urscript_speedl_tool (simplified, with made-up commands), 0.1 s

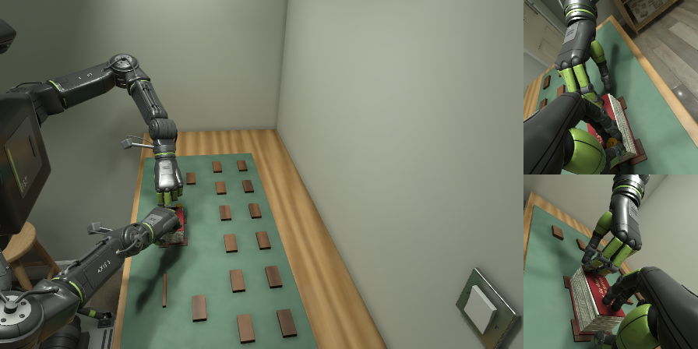R -223 704 790, 15 89 44, 28 -46 84, 34, tips 15 22 124, 24 71 125, 6 71 125, -10 40 66, -21 39 59. L -247 691 895, 0 100 0, -27 0 96, 5, tips 20 -37 123, 23 -55 124, 6 -59 124, -10 -42 56, -22 -42 51. Base. Camera 1587, 3 53 84, 100 -6 0

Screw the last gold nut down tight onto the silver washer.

right: speedl(in_tool([0.000, 0.000, 0.000, 0.00, 0.00, 0.00]), a=5)
right: rq_move(168)
right: set_thumb([0.000, 0.000, 0.000])
right: set_index([0.000, 0.000, 0.000])
right: set_middle([0.000, 0.000, 0.000])
right: set_ring([0.000, 0.000, 0.000])
right: set_little([0.000, 0.000, 0.000])
left: speedl(in_tool([-0.001, 0.004, -0.001, 0.00, 0.01, 0.18]), a=5)
left: rq_move(255)
left: set_thumb([-0.010, 0.004, 0.005])
left: set_index([0.000, 0.000, 0.000])
left: set_middle([0.000, 0.000, 0.000])
left: set_ring([0.000, 0.000, 0.000])
left: set_little([0.000, 0.000, 0.000])
set_base([0.000, 0.000, 0.00])
